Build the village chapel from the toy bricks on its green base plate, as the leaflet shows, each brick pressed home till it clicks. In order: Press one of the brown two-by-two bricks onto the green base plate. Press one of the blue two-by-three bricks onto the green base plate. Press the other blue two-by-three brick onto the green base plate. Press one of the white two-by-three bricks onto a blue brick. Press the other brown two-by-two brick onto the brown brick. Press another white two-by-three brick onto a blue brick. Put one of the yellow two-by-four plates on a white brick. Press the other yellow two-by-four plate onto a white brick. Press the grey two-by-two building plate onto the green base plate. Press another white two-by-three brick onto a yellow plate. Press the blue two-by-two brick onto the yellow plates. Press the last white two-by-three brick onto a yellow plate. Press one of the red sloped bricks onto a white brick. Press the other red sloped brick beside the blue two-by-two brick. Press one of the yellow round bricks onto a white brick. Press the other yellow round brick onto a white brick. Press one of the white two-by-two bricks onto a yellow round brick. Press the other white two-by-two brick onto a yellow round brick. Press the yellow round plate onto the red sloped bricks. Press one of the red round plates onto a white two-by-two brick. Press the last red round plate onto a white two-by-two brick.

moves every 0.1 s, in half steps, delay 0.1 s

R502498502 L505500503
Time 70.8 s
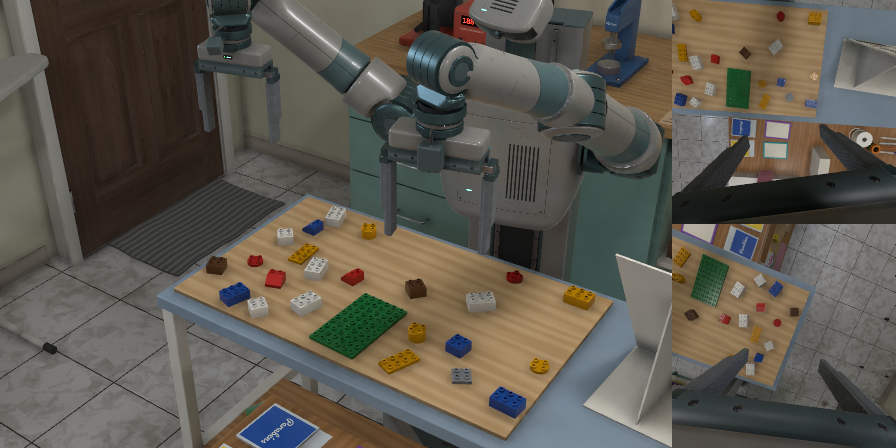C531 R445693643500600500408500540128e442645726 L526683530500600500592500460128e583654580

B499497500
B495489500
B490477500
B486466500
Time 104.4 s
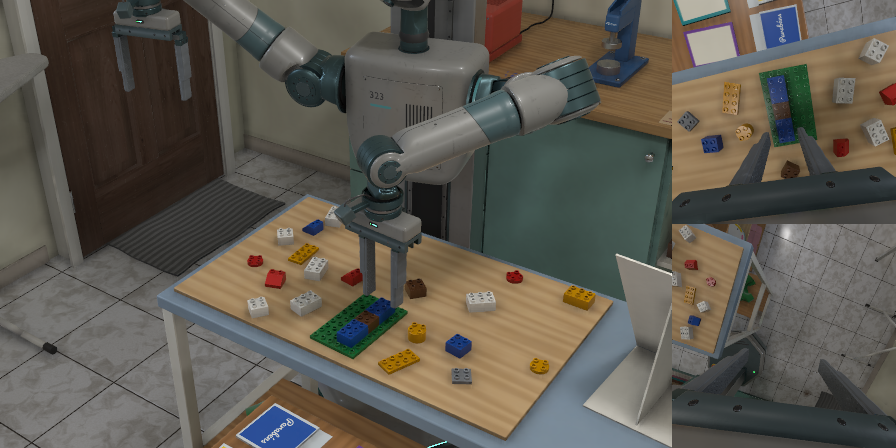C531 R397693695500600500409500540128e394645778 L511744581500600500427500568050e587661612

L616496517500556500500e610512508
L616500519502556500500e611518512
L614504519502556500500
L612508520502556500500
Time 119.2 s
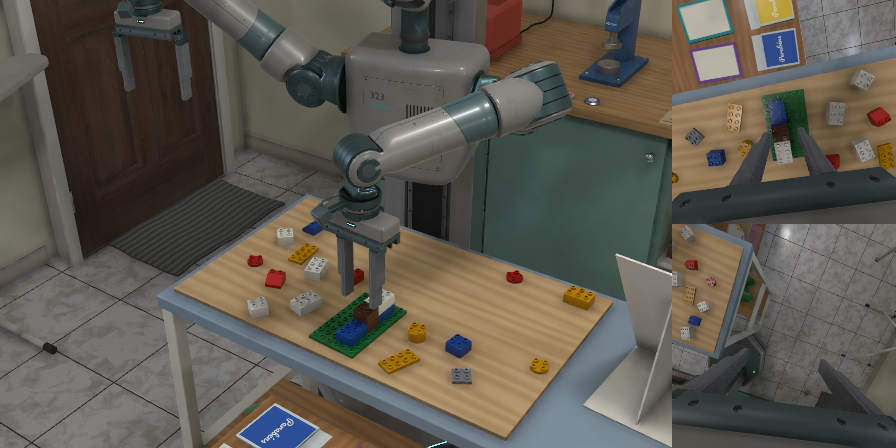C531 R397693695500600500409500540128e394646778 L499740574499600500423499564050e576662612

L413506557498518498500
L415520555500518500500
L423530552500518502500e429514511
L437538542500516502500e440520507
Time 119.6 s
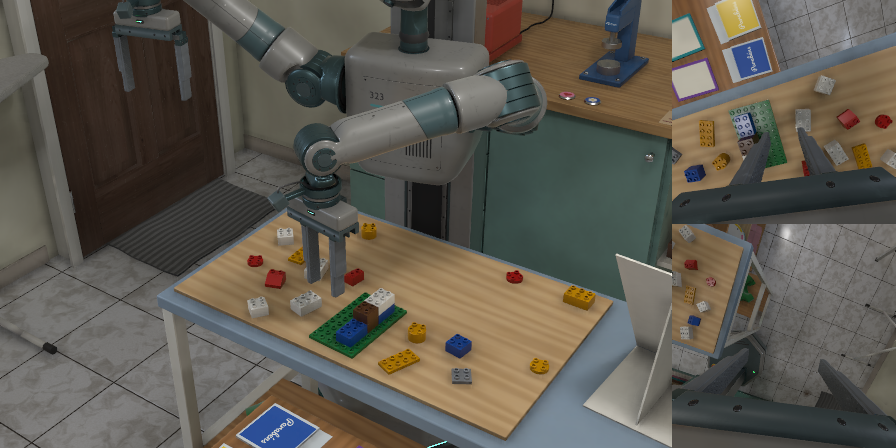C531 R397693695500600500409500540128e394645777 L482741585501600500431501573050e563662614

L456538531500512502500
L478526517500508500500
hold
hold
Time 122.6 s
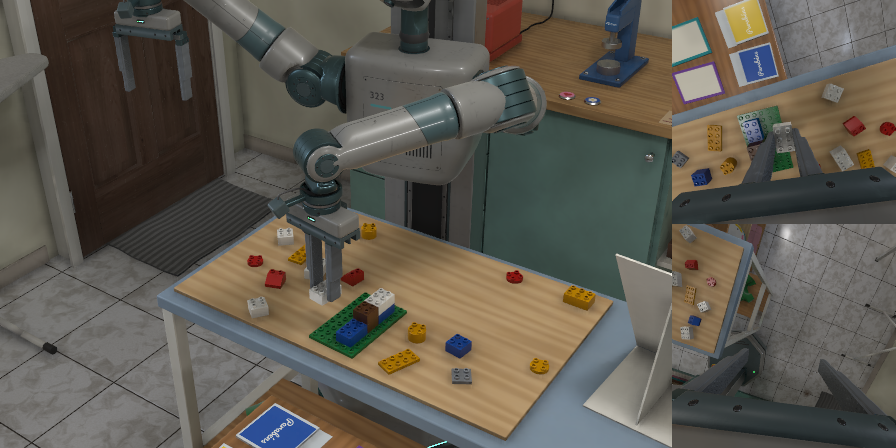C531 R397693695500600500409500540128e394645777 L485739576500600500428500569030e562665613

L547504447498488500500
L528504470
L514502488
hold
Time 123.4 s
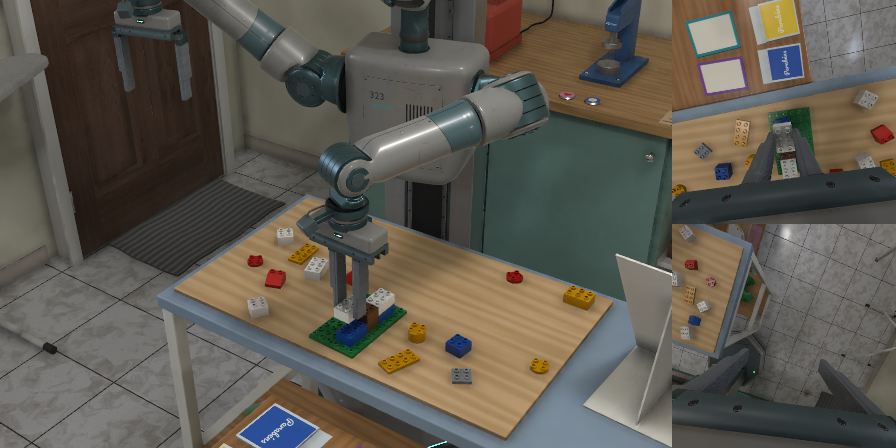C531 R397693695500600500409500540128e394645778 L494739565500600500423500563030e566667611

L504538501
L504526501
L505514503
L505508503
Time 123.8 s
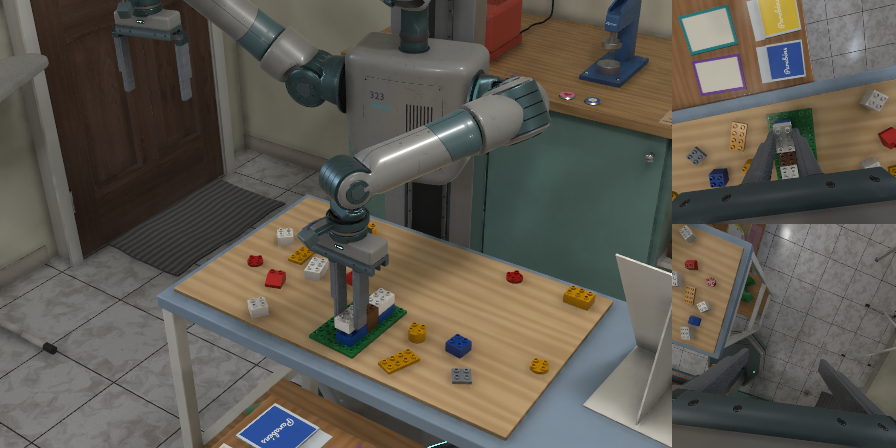C531 R397693695500600500409500540128e394645778 L494745565500600500423500563030e567669610

L507504503500498500500
L508502501
L505500503
L503500504
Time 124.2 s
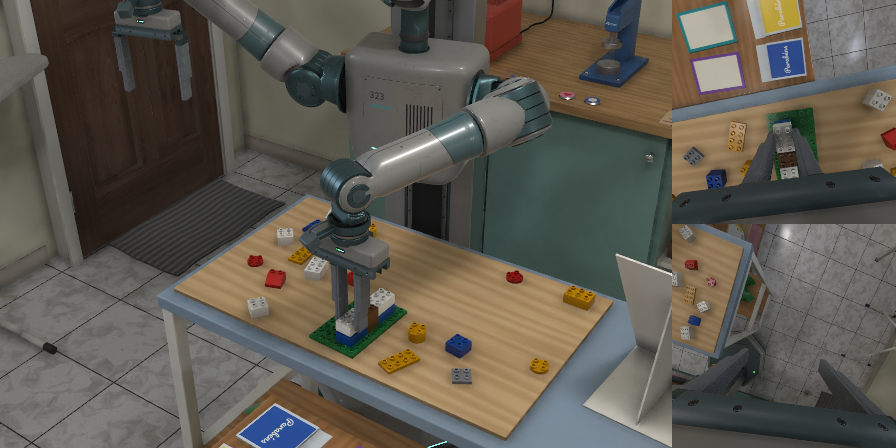C531 R397693695500600500409500540128e394645778 L495746565500600500422500563030e568669610

L499500506
L497502507
L499502504
L502506500
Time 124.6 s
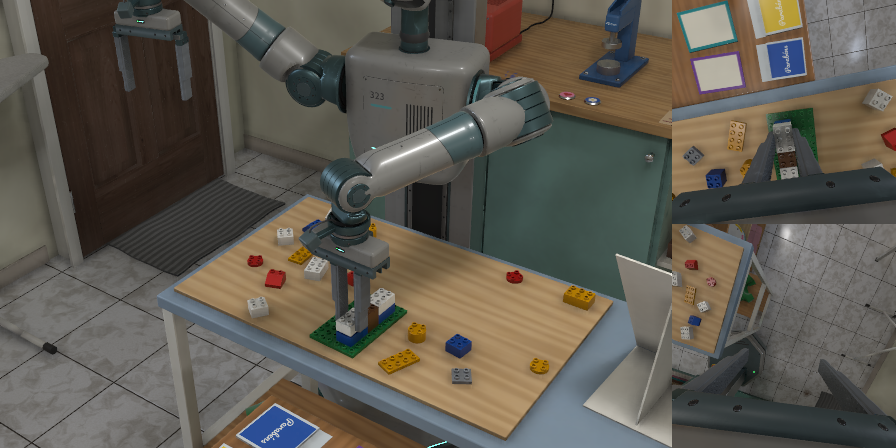C531 R397693695500600500409500540128e394645778 L494747566500600500422500563030e567669610

L502516500
L502526500
L502528498
hold
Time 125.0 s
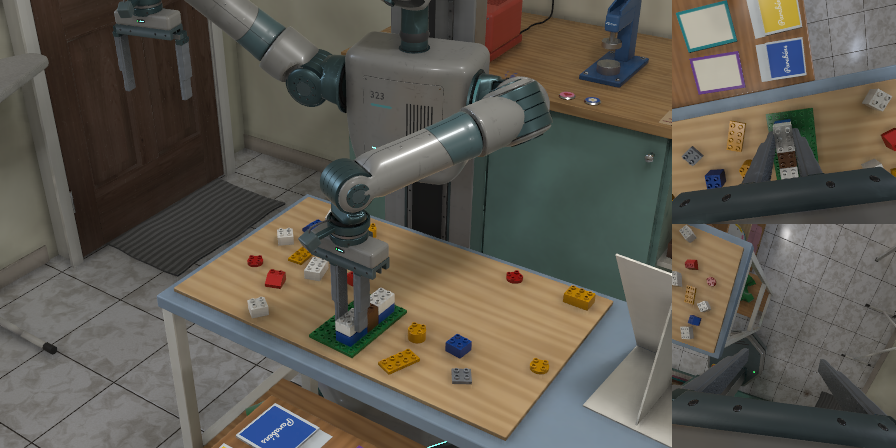C531 R397693695500600500409500540128e394645777 L494747566500600499422500563030e567670609

hold
L502512500
L502502500500500500520
L502500500
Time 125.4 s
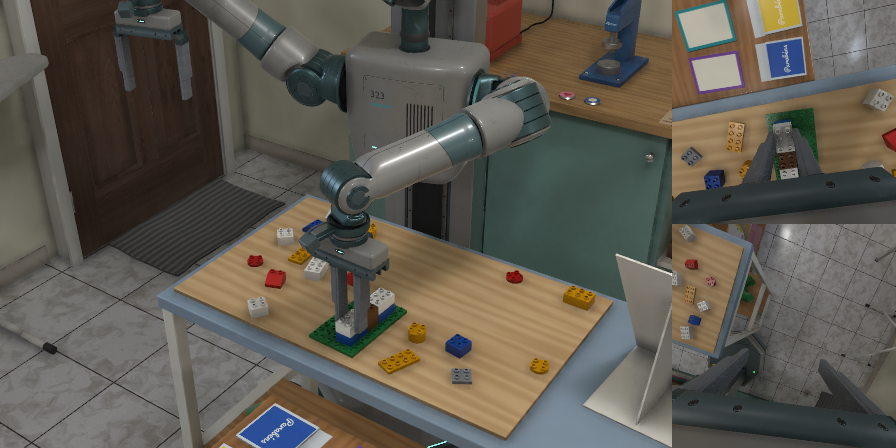C531 R397693695500600500409500540128e394645777 L494747566500600500422500563030e567670609

hold
hold
L505488503
L502464502
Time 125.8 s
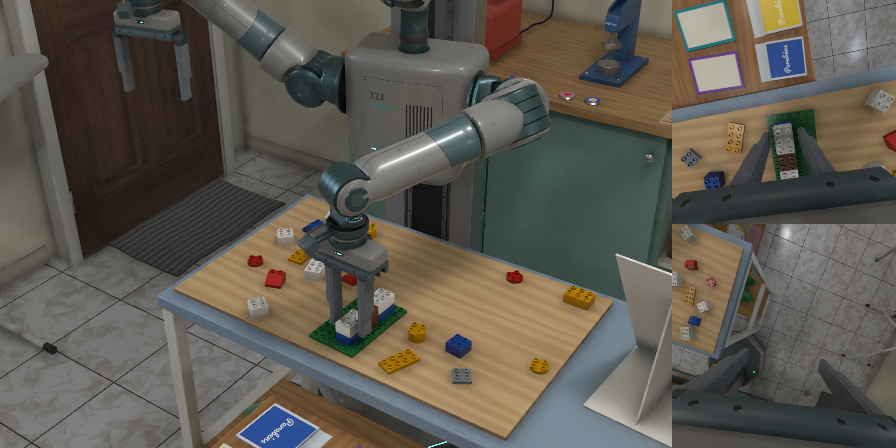C531 R397693695500600500409500540128e394645778 L494748565500600500422500563050e567670609

L507440495500504500500
L534444473500516500500
L567470450500528500500
L589502432500536502500e542520484
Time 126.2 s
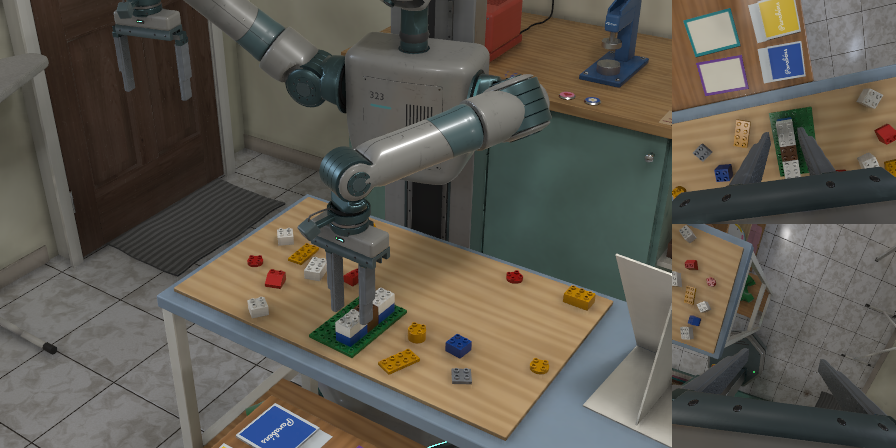C531 R397693695500600500409500540128e394645778 L496740564500600500424501565050e568667610

L591526430500540500500e542532482
L573540445500536500500
L551542464500528500500
L526528482500516500500
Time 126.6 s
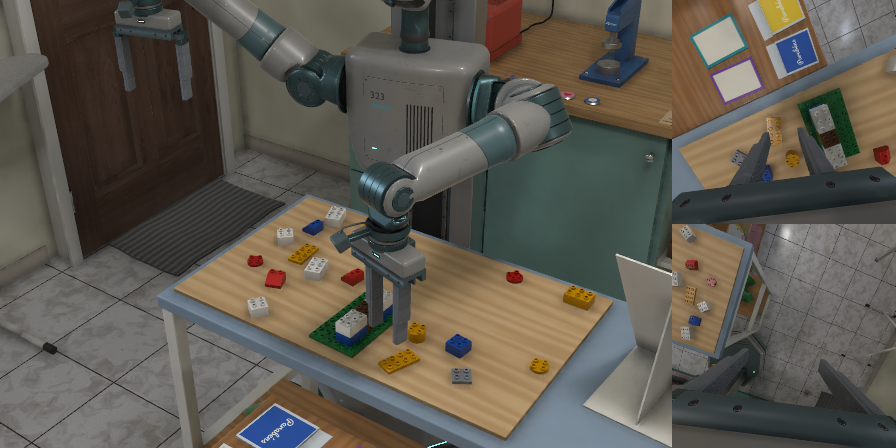C531 R397693695500600500409500540128e394645778 L511743552500600500441500581050e576672607

hold
L504502499
hold
hold
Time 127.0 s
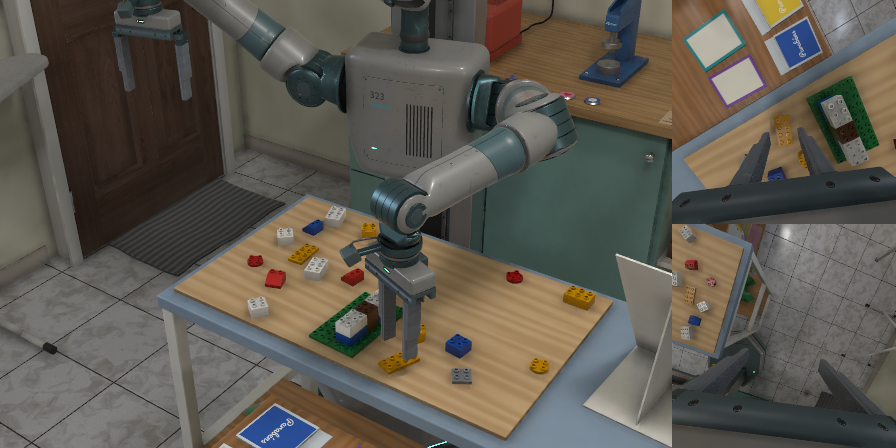C531 R397693695500600500409500540128e394645778 L514747549500600500447500585050e578675606

L502520502500500500494
L500538502500500500490
L502544502
L502532500498500500496
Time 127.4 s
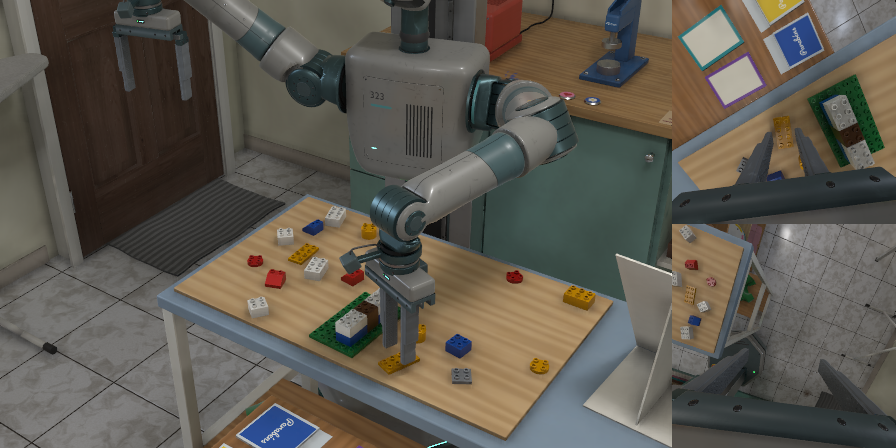C531 R397693695500600500409500540128e394645778 L514751550500600500447500585040e578676606

L502518502
L502508502
hold
hold
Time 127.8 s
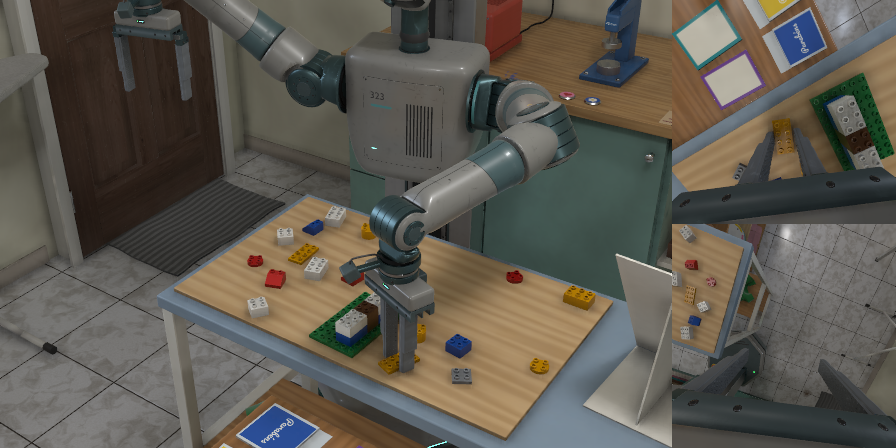C531 R397693695500600500409500540128e394645778 L514755550500600500447501585036e578678605

L502498502500500500497
hold
L502498502500500500497
hold
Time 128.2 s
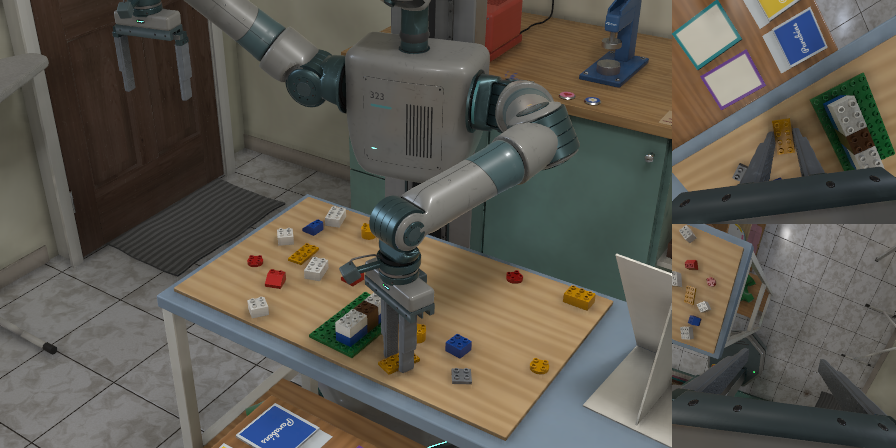C531 R397693695500600500409500540128e394645778 L514755549500600500447501585031e578678605

L502498502500500502497
hold
hold
L502498502500500500508
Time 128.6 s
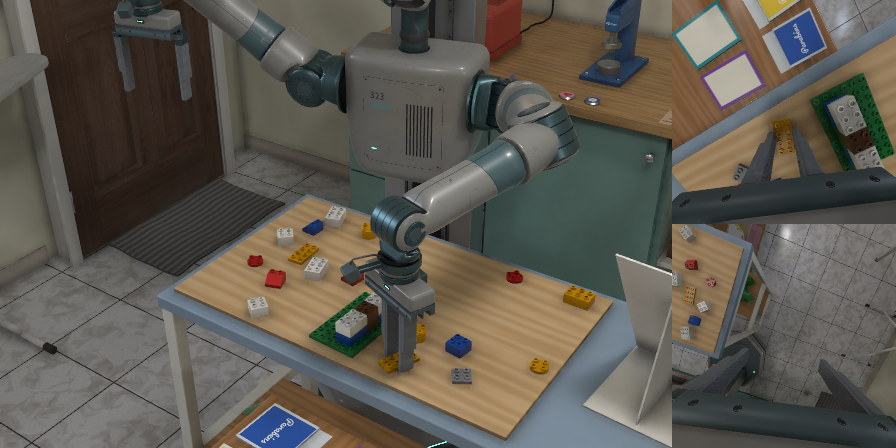C531 R397693695500600500409500540128e394645778 L514755550500600500447500585031e579678605

hold
hold
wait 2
L502482502500500500490
L500464502500498500500
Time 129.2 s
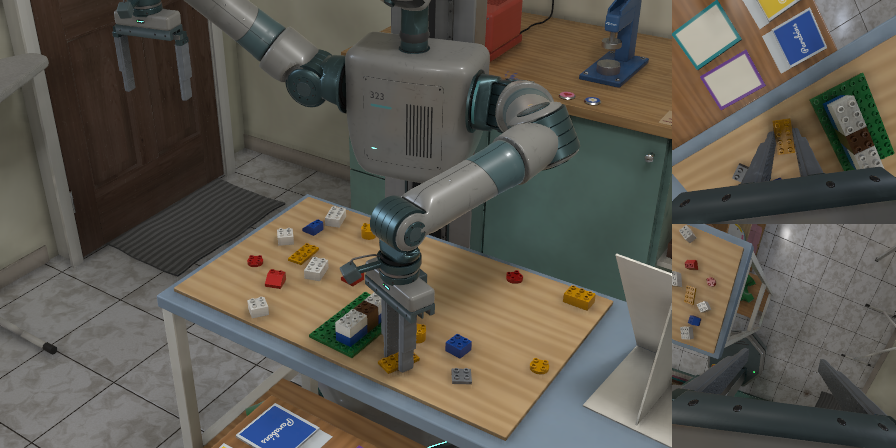C531 R397693695500600500409500540128e394645778 L514755550500600500447500585031e579678605

L492440511500490500500
L479428525500480500500
L462430542500474500500
L447442554500470500500
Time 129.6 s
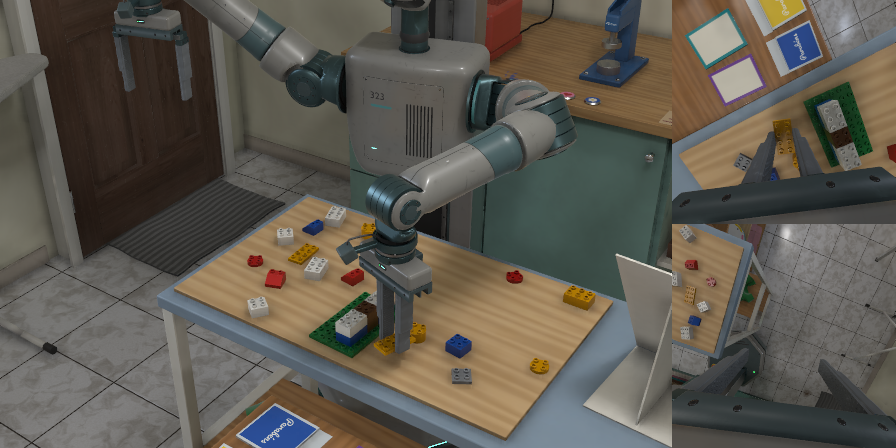C531 R397693695500600500409500540128e394645778 L511744552500600500441500581031e578674606

L439464564500470500500e459464520
L435482566500470500500
L444502559500476500500
L460512544500480500500
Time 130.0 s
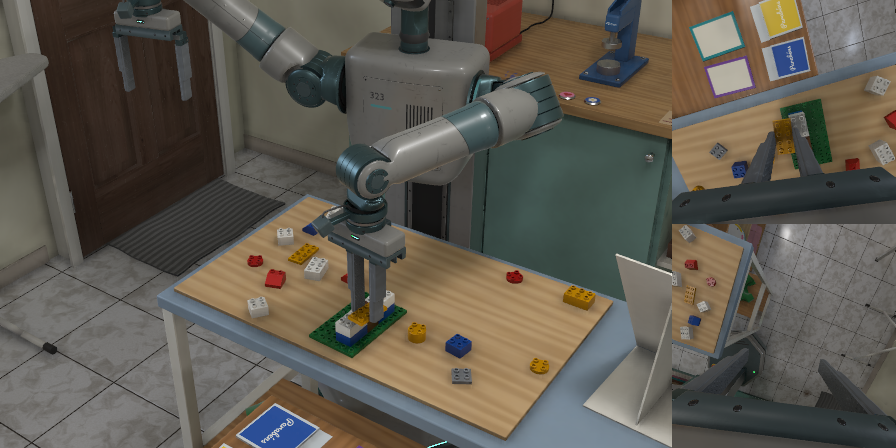C531 R397693695500600500409500540128e394646778 L500738563500600499427501568031e572667610

L479514523
L494506511502494502500
hold
L502498502
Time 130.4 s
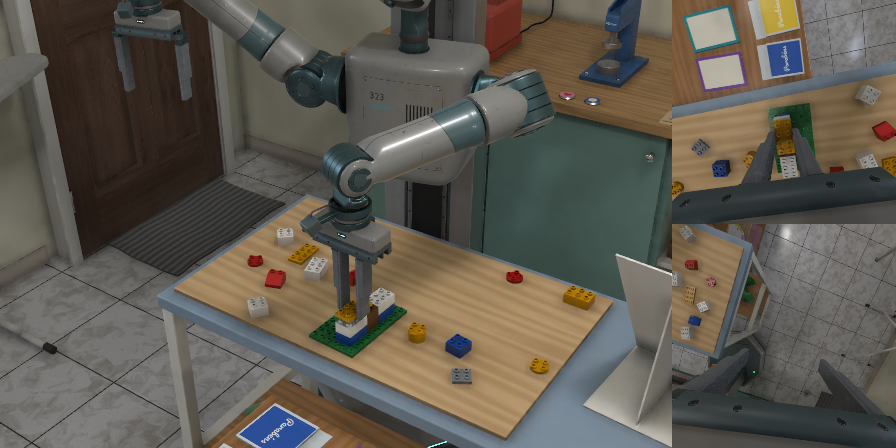C531 R397693695500600500409500540128e394646777 L495741567500600500422501563031e569666611

hold
L502500502
L502504502
L504508501498500500500
L504510501
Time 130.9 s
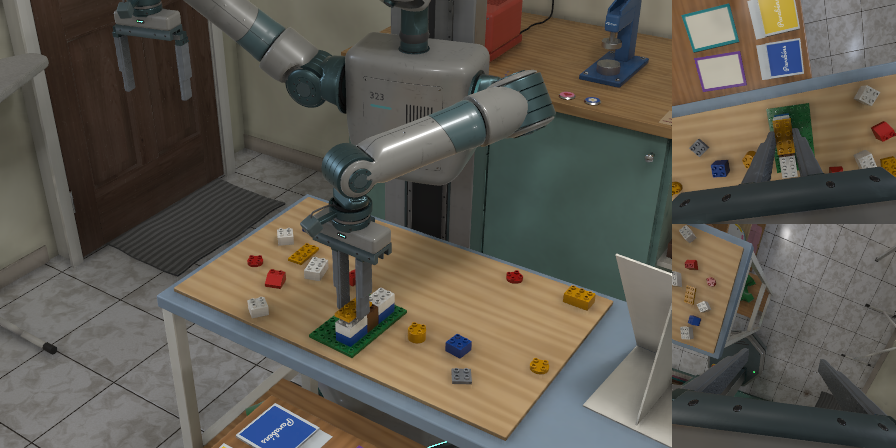C531 R397693695500600500409500540128e394646778 L495741567500600500422500563031e569666611

L502510502
L500506502
L499504504
L503502506
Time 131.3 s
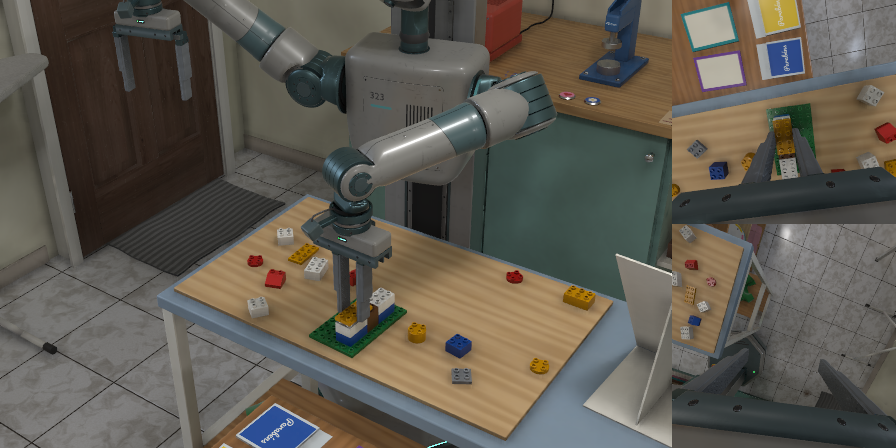C531 R397693695500600500409500540128e394646778 L496743567500600499422500563031e569667611

L505502505
L506502501
L506500497
L503500495
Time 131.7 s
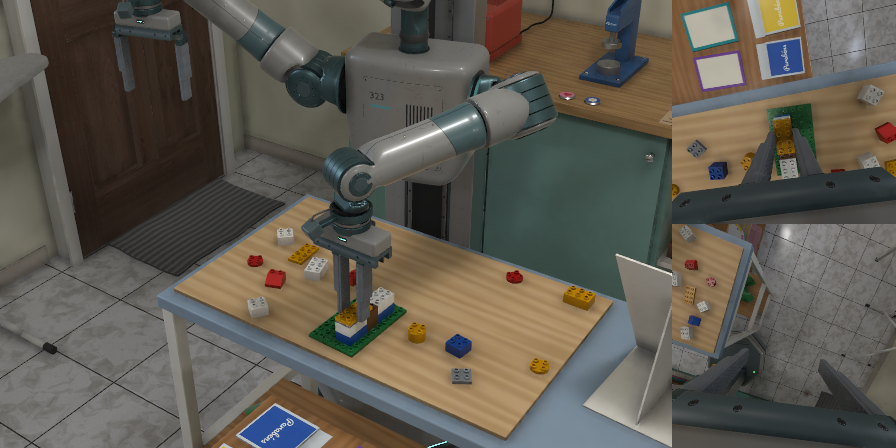C531 R397693695500600500409500540128e394646778 L496743568500600499422500563031e569667611

L499500496
L496500501
L497502505
L501506504
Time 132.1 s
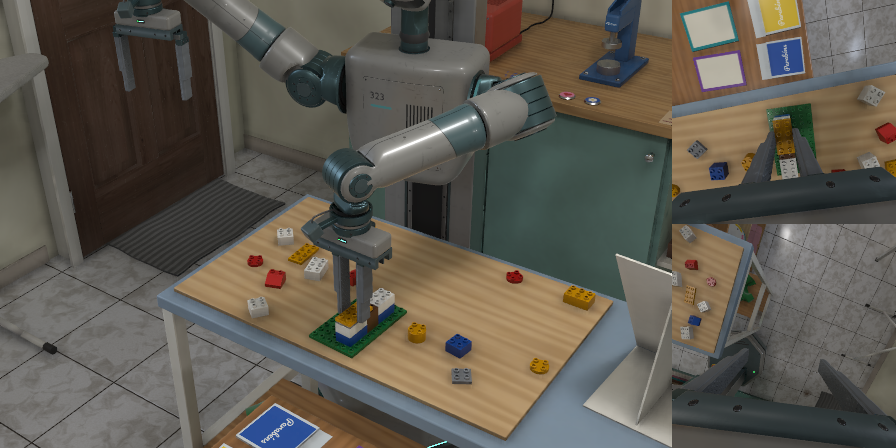C531 R397693695500600500409500540128e394646777 L496743567500600500422500563031e569667611

L503512504
L503522504
L503530504
L503530504
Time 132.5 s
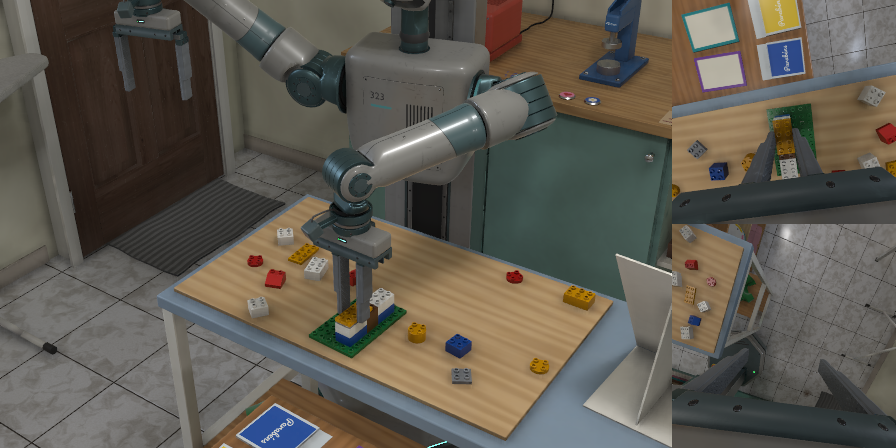C531 R397693695500600500409500540128e394646777 L495743567500600499422501563031e569667610

hold
hold
L503514504
L503502504502500500519
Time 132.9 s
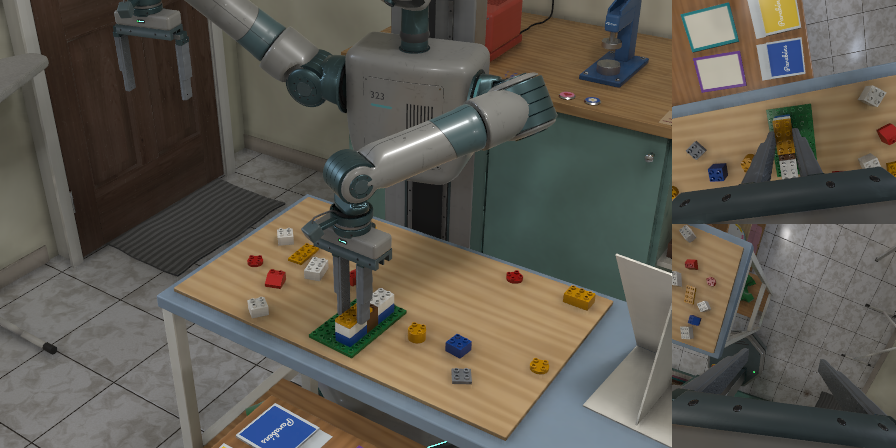C531 R397693695500600500409500540128e394645777 L495744567500600499422500563031e569668610

L503500504
hold
hold
L503490504
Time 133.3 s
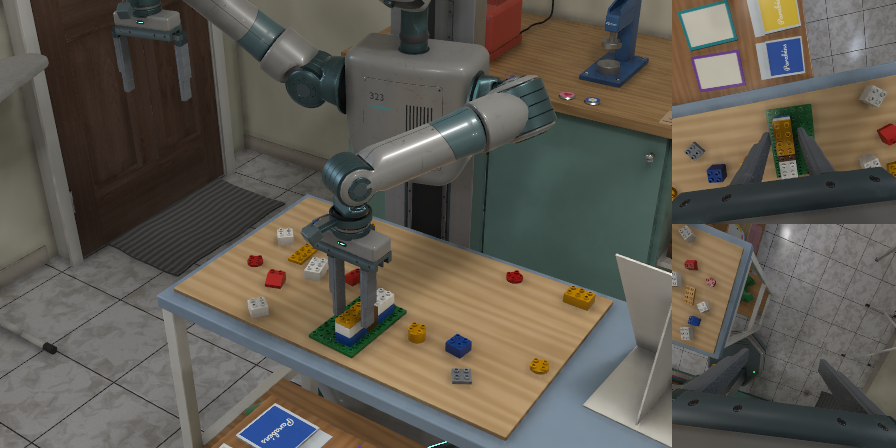C531 R397693695500600500409500540128e394646777 L495744567500600500422500563050e569668610

L502474502
L501456506
L488456540500498500500
L473470579500496500500
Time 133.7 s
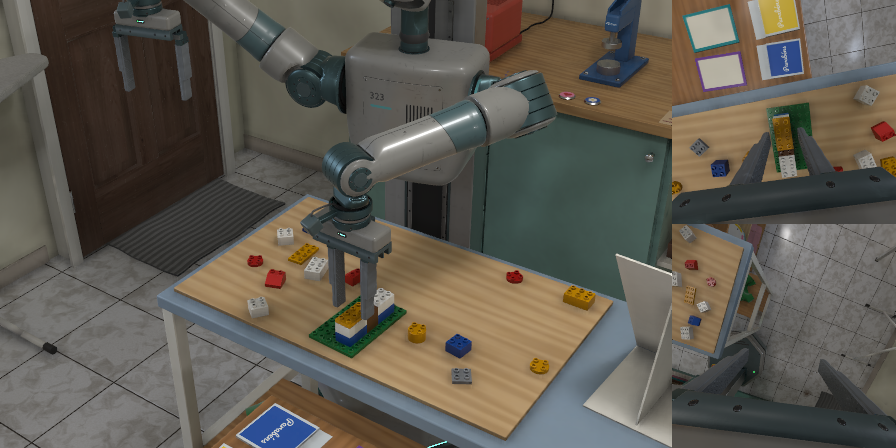C531 R397693695500600500409500540128e394646778 L495741567500600500422500563050e569666611

L463486607500496500500e491460522
L462496615500496500500e487460524
L463500617500494500500
L462504615
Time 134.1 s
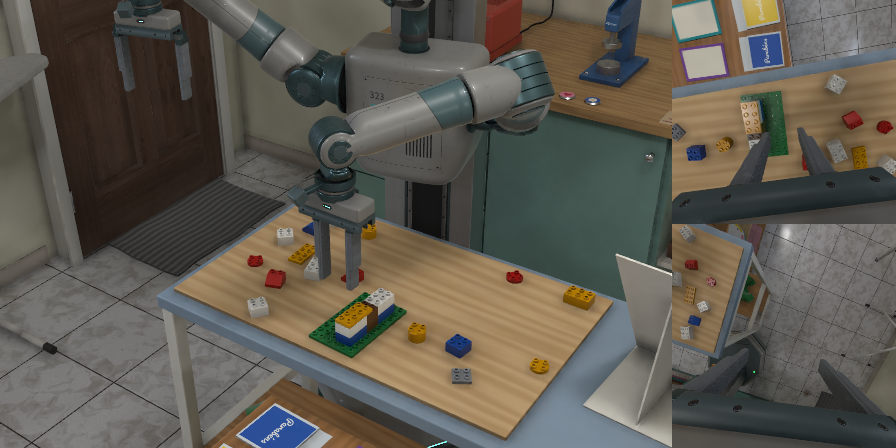C531 R397693695500600500409500540128e394645778 L488737586500600499420501560050e569658615

L460506615502494500500
L460508615
L462512615502494502500
L462516615502494502500
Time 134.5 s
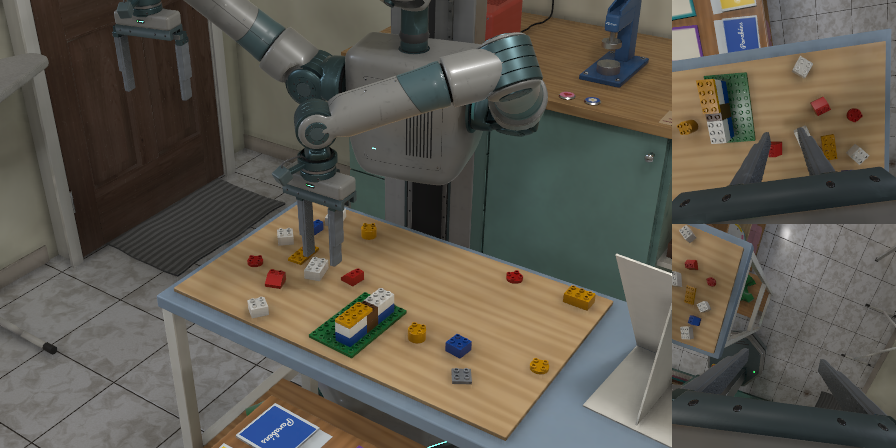C531 R397693695500600500409500540128e394645777 L481739607501600499418501558050e564653619

L464522612
L464528609502496500500e444484531
L469534590500496500500e447490526
L478532568500496500500
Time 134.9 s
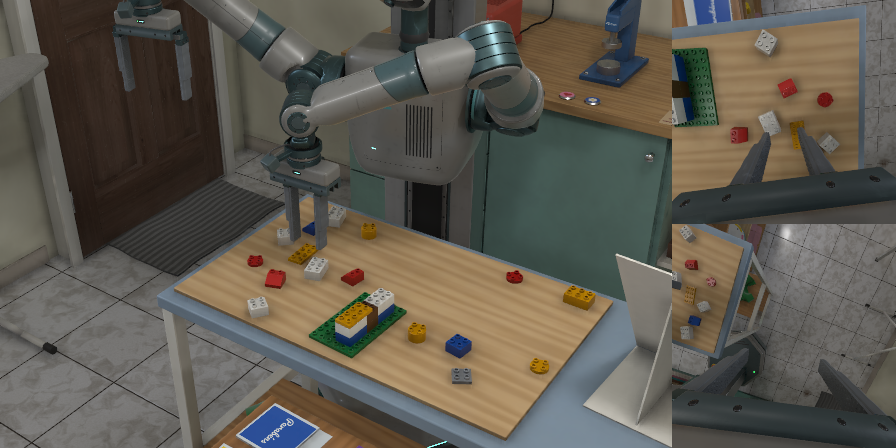C531 R397693695500600500409500540128e394645777 L474743627500600500417500555050e556649624

L490522540
hold
hold
hold
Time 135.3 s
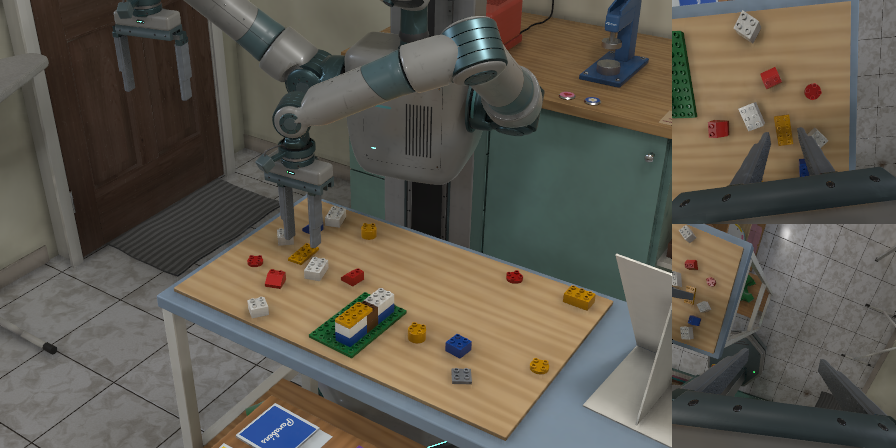C531 R397693695500600500409500540128e394645777 L471747634501600499416501554050e551648627

hold
L502520500500500502494
L502538500500500500490
L502544500
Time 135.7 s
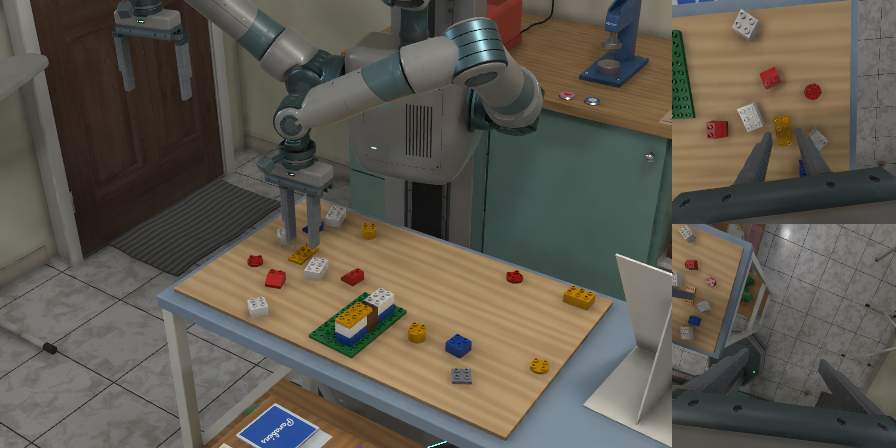C531 R397693695500600500409500540128e394645777 L471749634500600500416500554040e551649627

L500532500500500500497
L502518502
hold
L504500501
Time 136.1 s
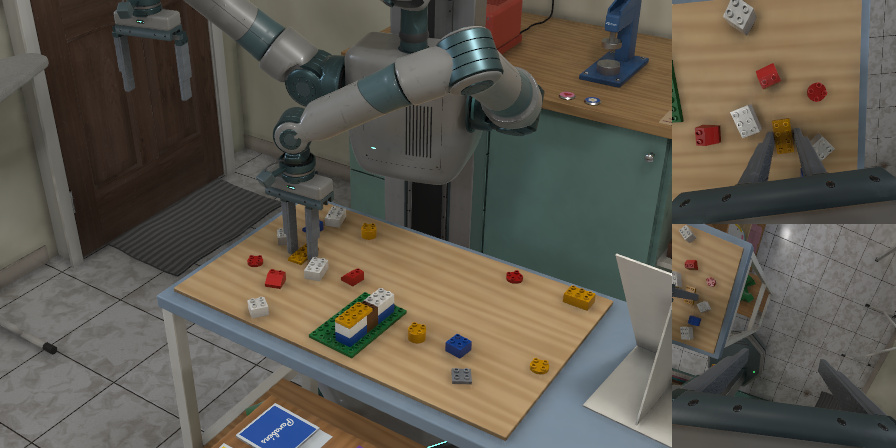C531 R397693695500600500409500540128e394645777 L471755633500600500416500554037e549652625

hold
L502500500500500500496
hold
L502498502500500500497
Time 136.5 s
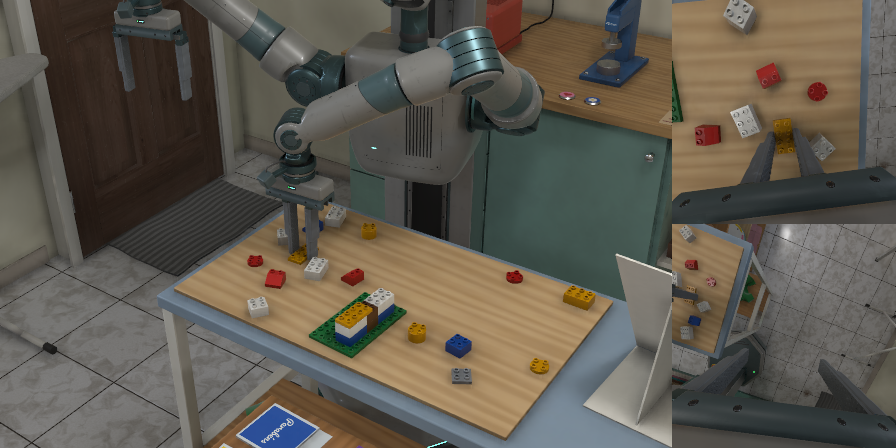C531 R397693695500600500409500540128e394645777 L471755633500600500416500554033e549652625

L502498502
hold
hold
L502472500500500500490
L505448495500500500490
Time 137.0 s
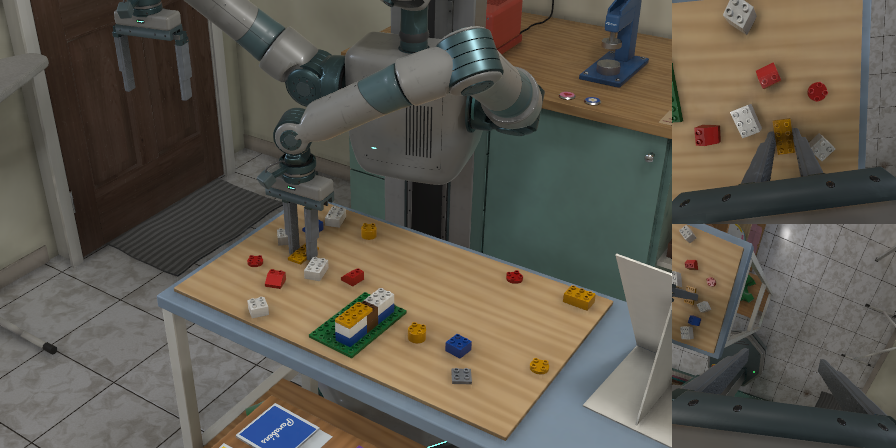C531 R397693695500600500409500540128e394645777 L471755633500600500416500554031e548652625

L524430468500502502490
L545434439500504502500
L561446410500506500500
L570462399500506498500
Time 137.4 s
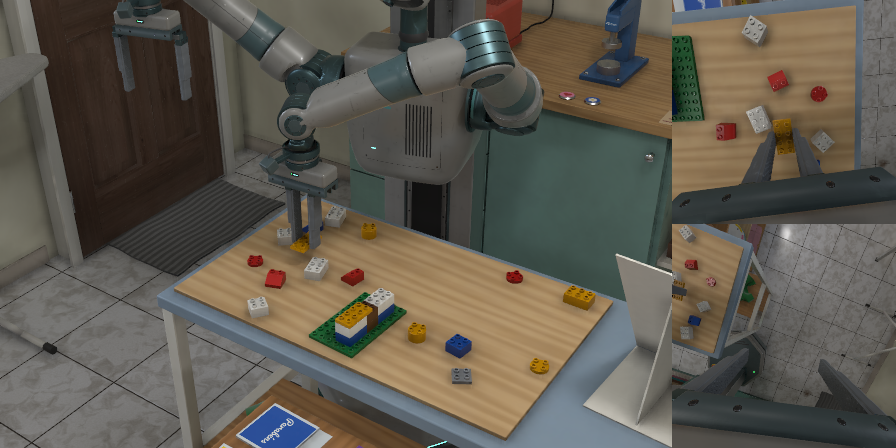C531 R397693695500600500409500540128e394645777 L474745628500600500416500555031e556649625

L571474392500506498500e567514474
L573482392500506500500e565516474
L573486392498506500500e563520474
L575490392498506500500e559526473
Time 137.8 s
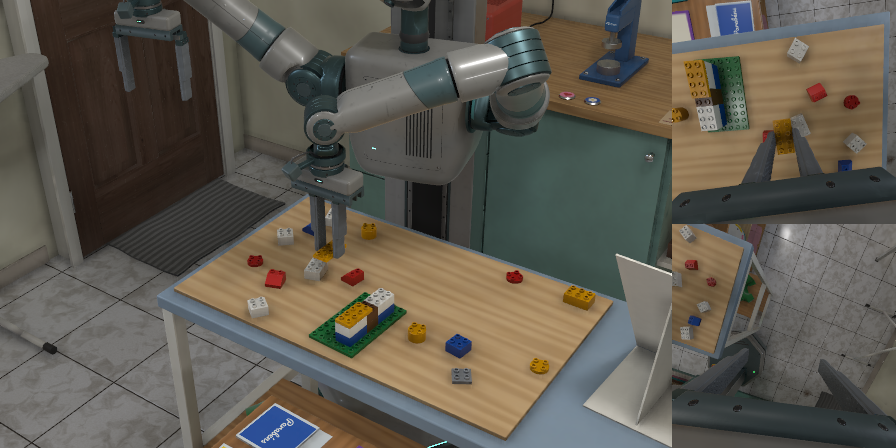C531 R397693695500600500409500540128e394645777 L487739609500600501419500558031e569651620

L573494392498506498500
L571498394500506498500
L561504410500506498500
L550506430
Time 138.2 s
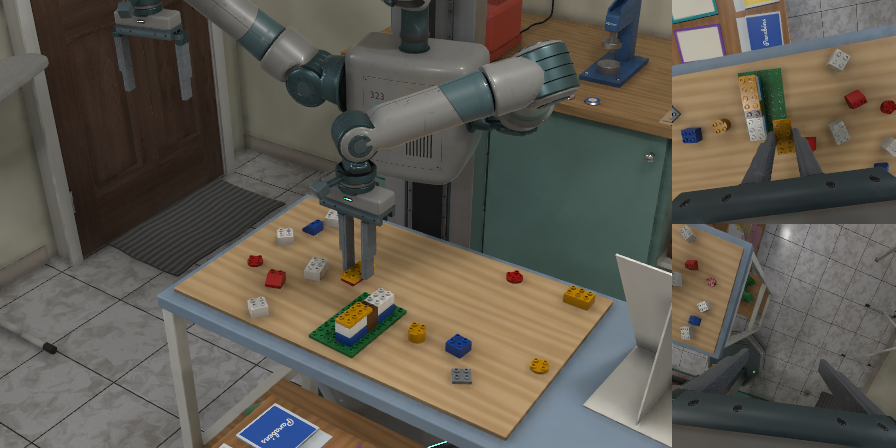C531 R397693695500600500409500540128e394645777 L500738590500600500421500561031e580656615

L530504457498504500500
hold
hold
hold
